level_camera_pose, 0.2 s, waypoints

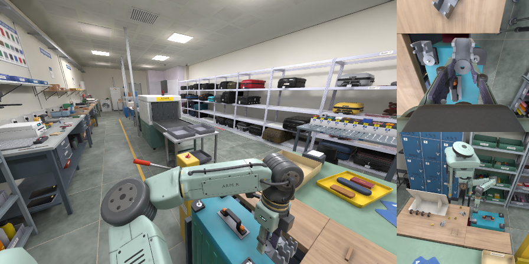R 201 431 289, 0 100 0, -84 0 -54, 33. Base. Head 37 17. Camera 535, 0 29 96, 100 0 0
R550608322500600500416500446033 B500500500 E500500

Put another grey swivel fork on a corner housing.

R550608322500600500416500446022 B471521500
